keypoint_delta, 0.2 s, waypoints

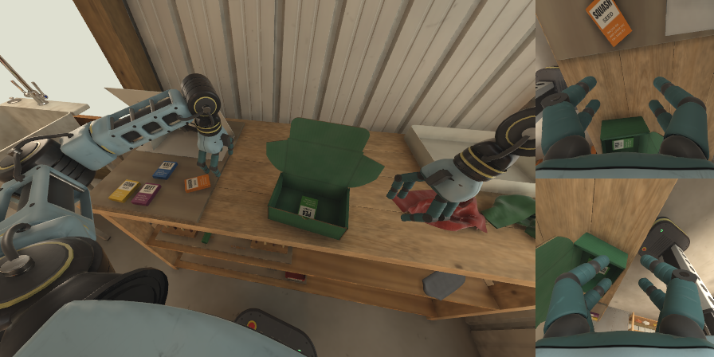R 322 353 233, -24 97 8, 18 13 -98, 40, tips 18 -28 131, 19 28 131, -19 28 131, -19 -28 131. L -153 378 416, -7 98 20, 32 -17 93, 74, tips 19 45 131, 19 -45 131, -19 -45 131, -19 44 131. Base. Head 22 48. Camera 1397, 0 74 67, 100 0 0

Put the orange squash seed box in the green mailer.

R500500500499499504501501496t500500500i500500500m500500500r500500500 L424527533465511480544496460t500499500i500500500m500500500r500500500 B500500500 E499500
